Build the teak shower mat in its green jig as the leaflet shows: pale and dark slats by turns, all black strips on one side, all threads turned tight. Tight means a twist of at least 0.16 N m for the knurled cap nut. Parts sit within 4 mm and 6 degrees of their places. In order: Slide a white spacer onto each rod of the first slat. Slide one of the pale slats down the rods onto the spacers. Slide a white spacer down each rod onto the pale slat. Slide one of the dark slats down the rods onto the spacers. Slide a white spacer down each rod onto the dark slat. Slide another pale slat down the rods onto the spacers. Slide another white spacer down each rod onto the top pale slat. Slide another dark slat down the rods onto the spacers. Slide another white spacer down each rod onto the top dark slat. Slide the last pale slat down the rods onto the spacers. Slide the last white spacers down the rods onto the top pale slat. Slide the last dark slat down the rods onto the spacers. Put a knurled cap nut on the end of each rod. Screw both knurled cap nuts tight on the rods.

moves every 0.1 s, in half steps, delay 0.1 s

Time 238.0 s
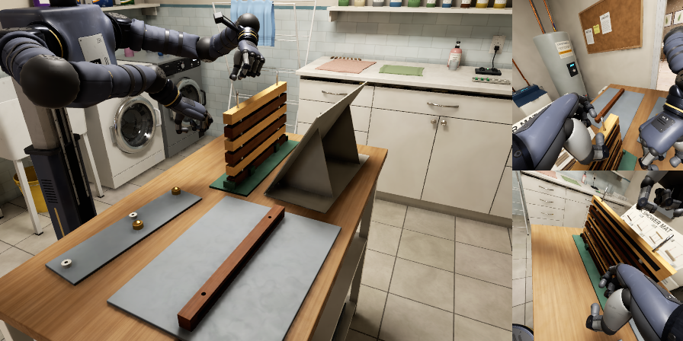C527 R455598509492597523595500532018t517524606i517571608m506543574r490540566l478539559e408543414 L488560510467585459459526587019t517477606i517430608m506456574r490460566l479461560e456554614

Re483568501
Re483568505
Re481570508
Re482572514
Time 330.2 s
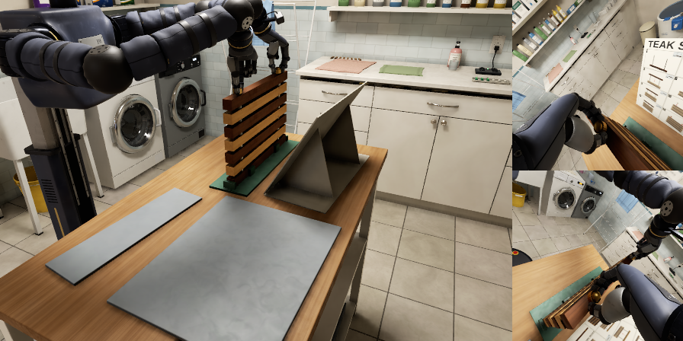C527 R489562500500600500503500600018t515530624i524563625m507563625r490540564l479539557e429536435 L521562562500600500427499432018t515470624i523437625m506437624r490460563l479461557e458522613

R500500500500516500500t502513497i499492498r500500497l501500498e492490486 L501500502500514500500r500500497l500500498
R500500500500546500500r500500497l501500498 L501500502500546500500r500500497l500500498e486494540
R499500498500572500500r500500497l500500498 L499498503500574500500
R498500501500586500500t502513496r500500497l500500498 L499500503500588500500r500499497l500499498
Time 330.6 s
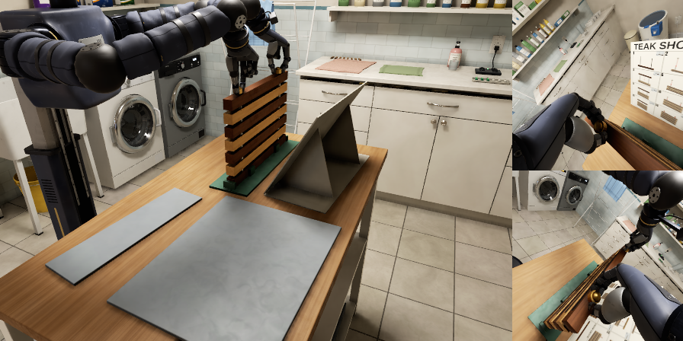C527 R489562500500600500533500594017t515530624i524563626m507562625r490540561l479539555e424534429 L521562562499600500409499458018t515470624i523437625m506437625r490460560l479460554e456521621

R498500501500592500500 L501500502500592500500
R500500500500592500500m499493497r500501497l500501498 L501500502499594498500e471516562
R500500500500592500500e494472496 L501500502499596498500i499507498r500499498l500499498
R500500500499592498500e509490511 L501500502500594500500
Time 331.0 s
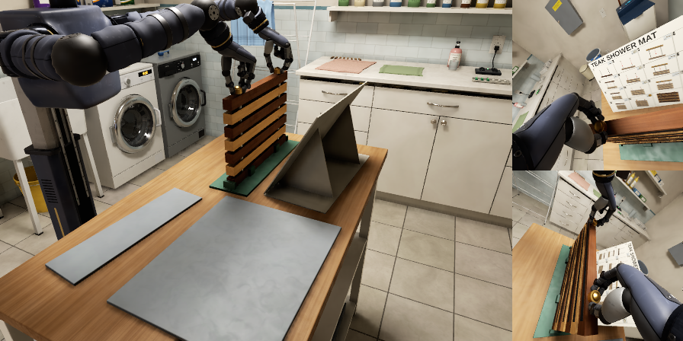C527 R489562500499600500586501551017t514530624i524563626m506562625r491541557l479540552e420528424 L520562562499600501404499527018t516470624i523437625m506437624r490459557l478459552e450525634

R501500502499590498500t503513496r499501499l500501499 L503500501498592501500
R503500501500590500500 L503500501497592499500r499498499
R503500501500588500500 L503500501497592499500
R501500502498588501500r500502499l500501499e538466560 L503500501498590501500
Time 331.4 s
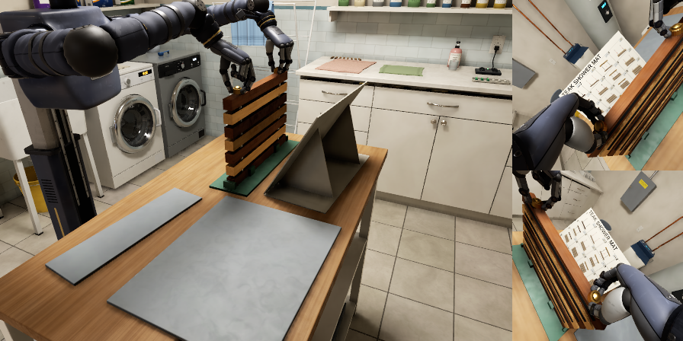C527 R489562500500600501599500485017t515530624i524563626m506562625r490541557l478541551e426525432 L520562563500600501444499583018t516470624i524437625m506437625r490457556l478458551e450531634

R501500502498584501500 L502500499500586500500
R501500502498574501500e532474562 L500500500499578498500
R500500500498546501500 L500500500498548501500
hold
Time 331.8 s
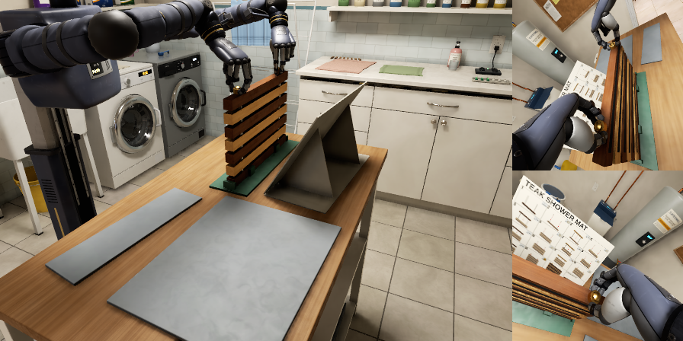C527 R489563500500600500578500438017t514530624i524563626m506562625r490543556l478542551e432520443 L521562563500600500493500600018t516470624i524437625m506437625r490457556l478458551e456532624

L499500498500502500500t499487496m500505498
hold
hold
L500500500
